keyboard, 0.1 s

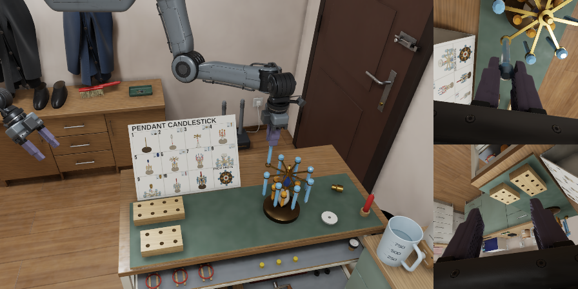R -545 717 853, 58 79 -20, 32 0 95, 60. L 198 700 901, -2 100 0, 20 0 -98, 19. Base. Camera 1016, 1 63 78, 100 -2 0

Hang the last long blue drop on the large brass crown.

L> f9 x9
